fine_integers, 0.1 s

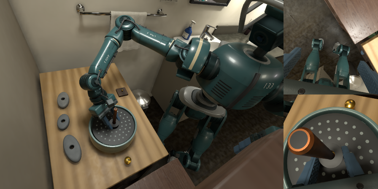R 330 -426 82, 12 56 -82, 98 -21 0, 43. L 356 51 284, 0 0 -100, 0 -100 0, 110. Base. Camera 622 -310 640, -68 -7 -73, -32 92 20
32957,-42611,8204,-20785,-16873,-6596,4252,35648,5069,28429,31408,17,5,11000,0,0,0

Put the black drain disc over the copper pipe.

32842,-43456,9204,-20955,-16710,-6650,8052,35689,5032,28428,31411,11,-3,11000,3,15,0
